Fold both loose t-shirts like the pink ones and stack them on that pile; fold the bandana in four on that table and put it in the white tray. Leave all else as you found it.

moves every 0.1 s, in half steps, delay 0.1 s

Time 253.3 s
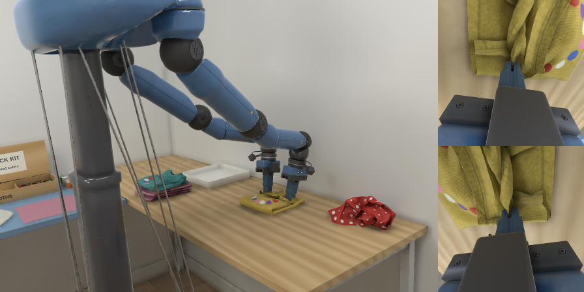C513 R559642623477597496580521557004e522557569 L540642648490597480420480443002e477557631

hold
hold
R499500498500500500512 L500500500500500500514
hold
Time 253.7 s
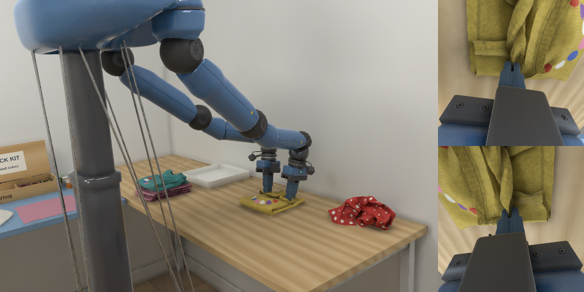C513 R559642623477597496580521557004e522557569 L540642648490597480420480443002e477557631

R500500500
hold
hold
hold
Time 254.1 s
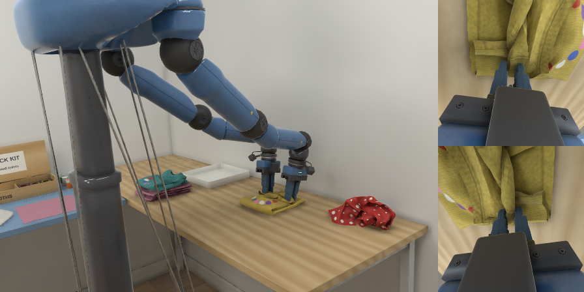C513 R559643623477597496580521557016e523557569 L540642648490597480420480443016e478557631

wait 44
R500500500500500500503 L498498501500500500503
R503502501502500496500 L502502503502500496500
R506504503507500491508 L508508505506500490508
R512506509511500487500 L512508509510500485500
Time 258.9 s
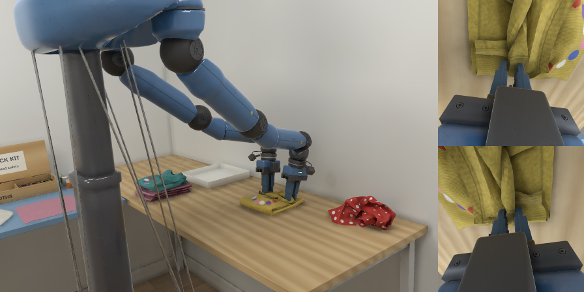C513 R559643623478598497580519557018e522557569 L541643649491598481420481443016e477557631

R520506514514500480500 L520506514512500481500
R528504520514500480500 L528504520514500480500
R536504525513500483500 L536504525513500483500
R542500528511500484500 L542502528511500484500
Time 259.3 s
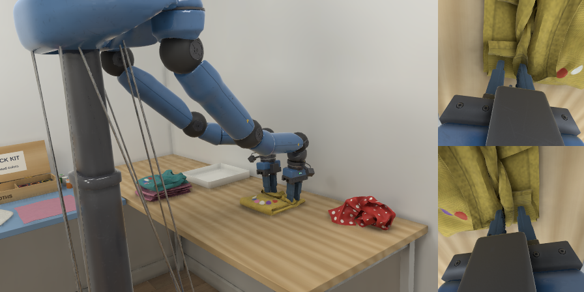C513 R563644626491599506581504558024e518563565 L545644652504599489419497442024e472563629

R543500530511500484500 L543498530511500484500
R540496528511500484500 L538496529511500484500
R532492523511500484507 L532492523511500484507
R523480515507500489500 L519480517507500489500
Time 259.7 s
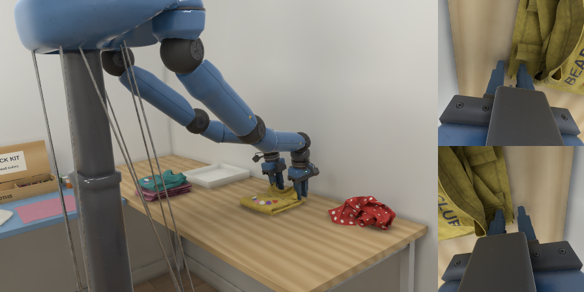C513 R573644632503599515581489558024e521560567 L554644658515599498419511442024e475560630

R515466505504500495514 L509466511502500496514
R509458499500500500500 L502460508
R503460494496500505521 L497460506498500504521
R497462490493500509500 L489462502493500509500
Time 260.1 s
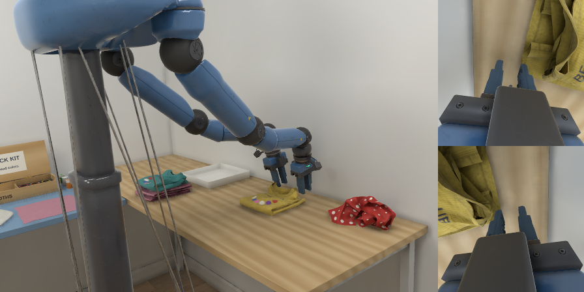C513 R576638634507598518580483558034e520561566 L557638661520598501420517443035e474561630

R492466486493500511507 L485464497493500511507
R487466482491500512500 L479466492491500512500
R481466476491500512505 L472468488491500512505
R476472475493500511500 L469472486493500511500
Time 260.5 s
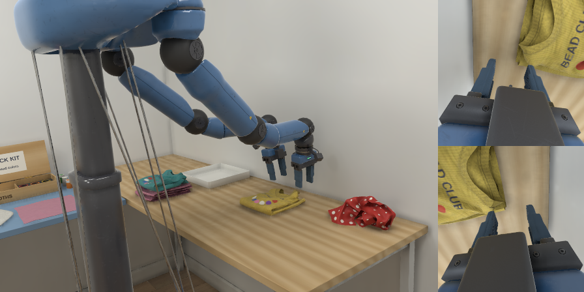C513 R575630631500599513581493558052e521561565 L554630661513599495419508442052e474561631

R476478475493500511503 L468476484493500511503
R481482479493500509500 L474482487493500509500
R484488484496500505500 L481488491495500508500
R489494490498500504500 L488492495
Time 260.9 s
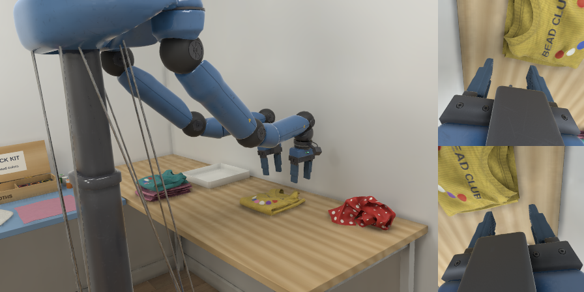C513 R570624626492599508581502558060e520563563 L547624658505599490419499442060e471563631

hold
hold
hold
R498500501 L499502498
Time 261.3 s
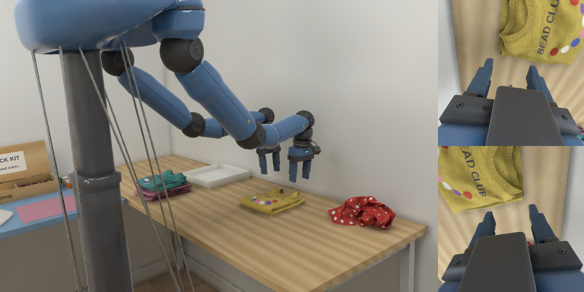C513 R569624625491599507581504558060e519564563 L546623657503599489419496442060e471563630

R496506500 L499506494
R492512502498500501500 L499514491498500501500
R488522503497500502500 L499522487499500503500
R484528505497500502497 L500528484500500504497
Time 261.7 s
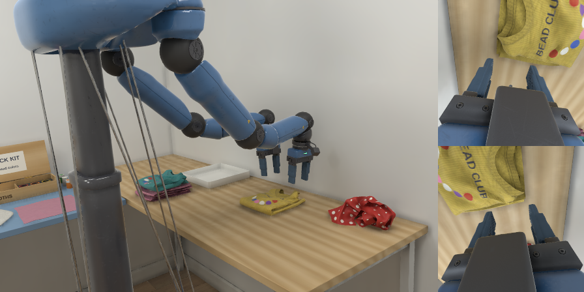C513 R568626625490599506581505558060e519564563 L546626656502599489419495442060e471563630

R486532504497500502500 L500532484
R488530503497500502500 L501532486499500503500
R490530503 L498532489498500504500
R492532502498500501500 L499532494498500504500
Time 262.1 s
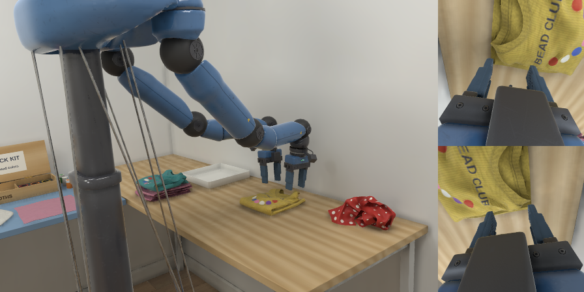C513 R565633626488599503581508558057e519563565 L546633652499599488419493442057e473563629

R494534501 L500534496
R497534502 L501532497
R498530501 L499530498
R498526501 L499526498
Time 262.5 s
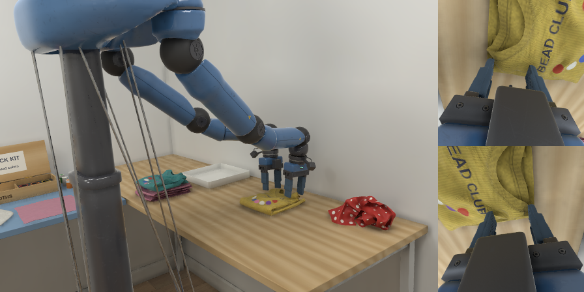C513 R564640626488599502581509558057e520560567 L545641652498599487419491442057e476559630

R497518499 L500518500
R500512500 L500512500
L500506500
hold
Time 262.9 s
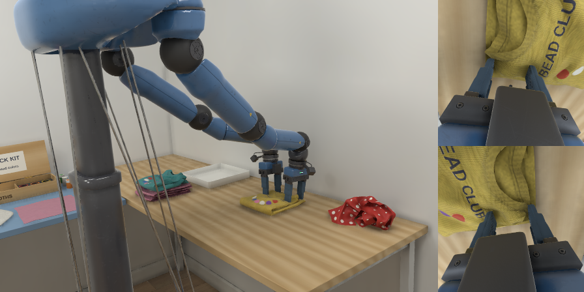C513 R564644627488599502581509558057e521558569 L545644651498599487419491442057e478557631

R499500498
hold
L497500499
R500502500 L499502498
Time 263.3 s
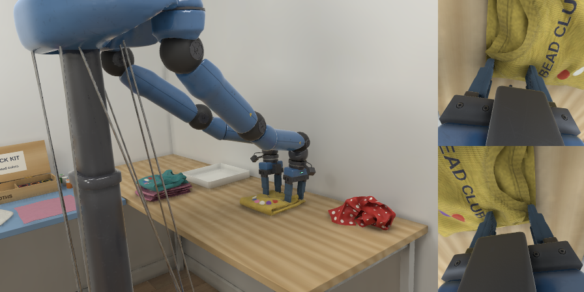C513 R564644626488599502581508558057e521558569 L545644651498599487419491442057e478556631

R499506498 L499506498
R498506501 L500506500
R498506501 L500506500
R500504500 L500506500
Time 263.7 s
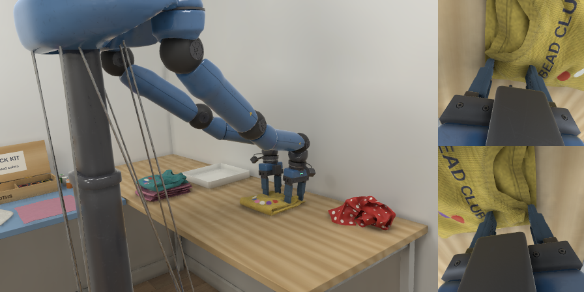C513 R563645627488599502581509558057e522557569 L545646651498599487419491442057e478556631

L499506498
R500504500
L499504498
R500504500 L499506498
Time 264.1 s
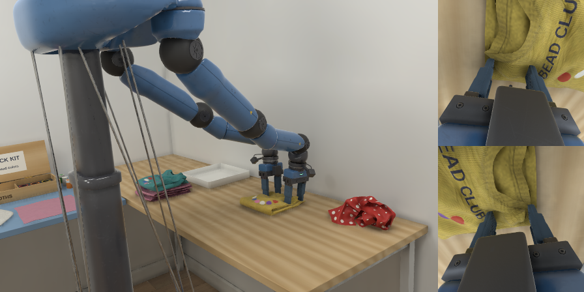C513 R563646626488599502581508558057e522557570 L545646651498599487419491442057e479555631

R499506498
hold
hold
R499504498498500501490 L499506498500500500490
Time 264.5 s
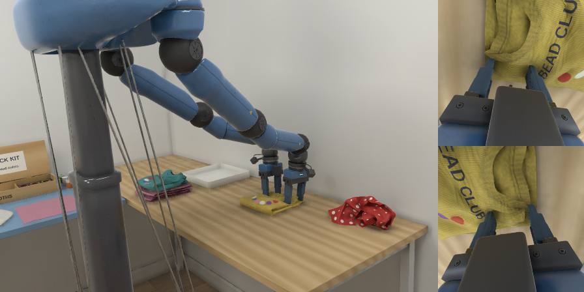C513 R563646626488599503581508558057e522556570 L545646651498599488419492442057e479554631

R497506499498500501490 L498506497500500500490
R496506498498500501490 L495504496498500501490
R494506494 L495506496
R492506495498500501490 L494506497499500503490
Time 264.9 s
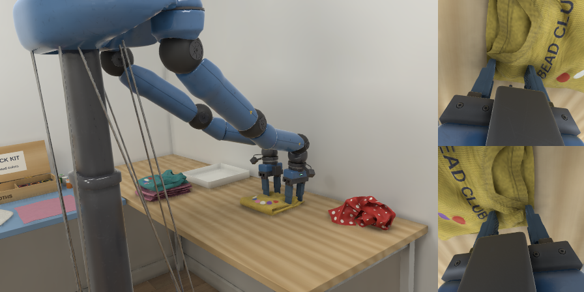C513 R563646626488599502581508558047e522556570 L545646651499599488419492442048e478556631

R492506495 L492506495501500502490
R492508495500500500490 L492506495500500500490
R491508493500500500490 L492506495
R493506492498500501492 L492506495498500501490
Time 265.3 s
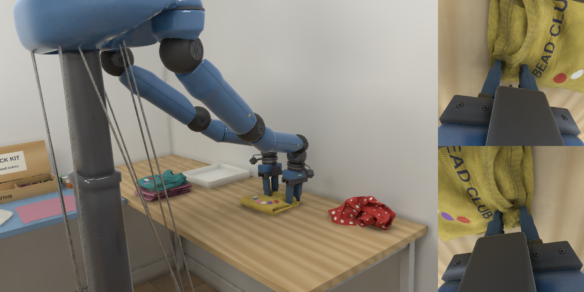C513 R562646626489599503581508558030e520559568 L544646650499599488419492442033e477558630

R494508494 L492508495499500503490
R494508494498500501493 L494508497501500502492
R492508495 L492506495
R492508495498498501491 L492508495500500500491
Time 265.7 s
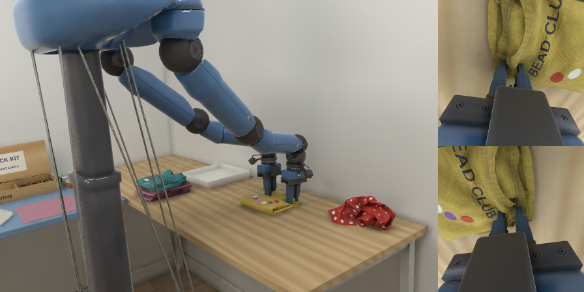C513 R561646625489599502581508558018e519561567 L543646650498599488419492442018e475560629

R491508493499498503491 L492508495
R493508492498500501495 L492508495
R494508494 L492510495
R494510494500500500500 L492508495499500503493
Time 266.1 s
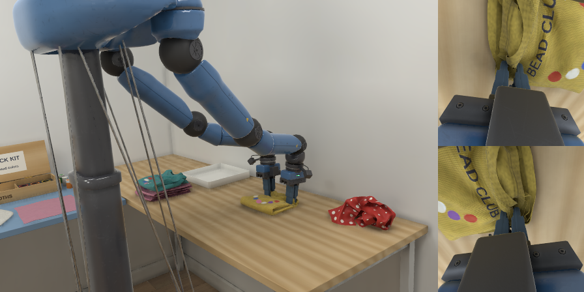C513 R560646624488599502581508558008e518562566 L543646649499599488419492442013e473562628

R493510492 L492508495499500503493
R493508492 L492508495499502503495
L492508495498502501495
L494508497500500500495
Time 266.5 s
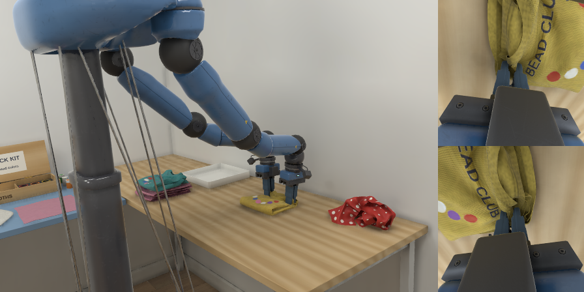C513 R559646624489599503581508558008e517564564 L542646648498599488419491442010e472563628

hold
R495510496
hold
hold
